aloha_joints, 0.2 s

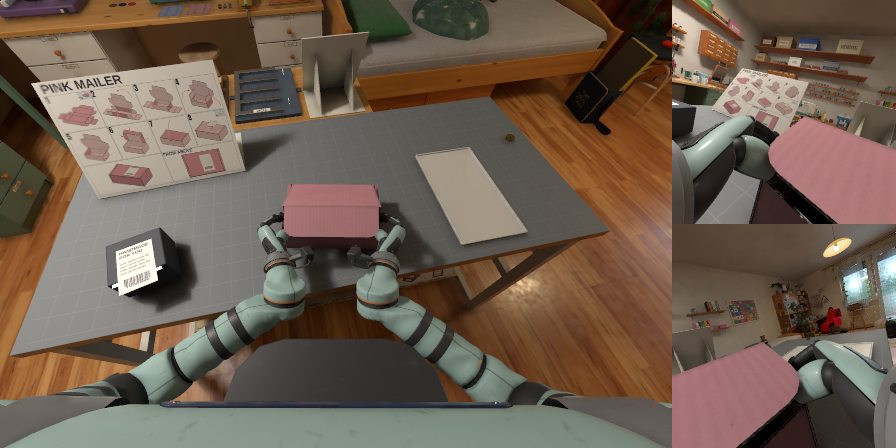R joints 6 15 -48 104 -43 -81 170, 440 -99 94, 87 33 -38, 43 -87 24, 0, tips 13 34 104, 18 47 107, 3 43 104. L joints 7 21 -50 106 -38 -83 173, 442 120 92, 87 -33 -38, -43 -87 -24, 0, tips 14 -32 104, 19 -46 106, 4 -41 105. Torso joints 348. Base. Head 0 55. Camera 79 1 626, 55 0 -84, 0 -100 0
[0.128, 0.363, -0.878, 1.842, -0.669, -1.455, 3.025, 0.00, 0.014, -0.032, 0.104, 0.019, -0.046, 0.106, 0.004, -0.041, 0.105, 0.096, 0.268, -0.845, 1.814, -0.742, -1.411, 2.960, 0.00, 0.013, 0.034, 0.104, 0.018, 0.047, 0.107, 0.003, 0.043, 0.104, 0.348, 0.000, 0.000, 0.000, 0.002, 0.959]

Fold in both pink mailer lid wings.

[0.133, 0.367, -0.884, 1.841, -0.659, -1.444, 3.014, 0.00, 0.011, -0.051, 0.095, 0.017, -0.031, 0.099, 0.004, -0.038, 0.103, 0.102, 0.272, -0.847, 1.811, -0.727, -1.402, 2.946, 0.00, 0.010, 0.053, 0.095, 0.016, 0.029, 0.099, 0.003, 0.041, 0.103, 0.348, 0.000, 0.000, 0.000, 0.001, 0.959]
